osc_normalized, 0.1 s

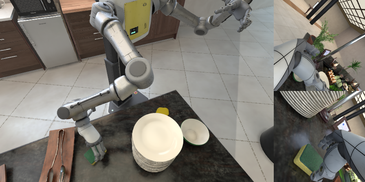R 431 -617 50, 18 -35 -92, 98 10 16, 80, tips 11 4 134, 25 99 136, 6 101 135, -11 101 131. L 582 89 530, -10 -99 -13, -98 8 18, 104, tips 9 10 133, 25 -112 135, 7 -113 135, -11 -113 131. Camera 726 -634 756, -45 47 -76, 71 70 2

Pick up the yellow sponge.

[0.003, 0.003, -0.027, 0.000, 0.000, 0.000, -0.24, 0.011, 0.101, -0.002, 0.000, -0.061, 0.004, 0.000, -0.035, 0.000, 0.000, 0.000, 0.000, 0.000, 0.000, 0.000, 0.000, 0.000, 0.000, -1.00, 0.000, 0.000, 0.000, 0.000, 0.000, 0.000, 0.000, 0.000, 0.000, 0.000, 0.000, 0.000]
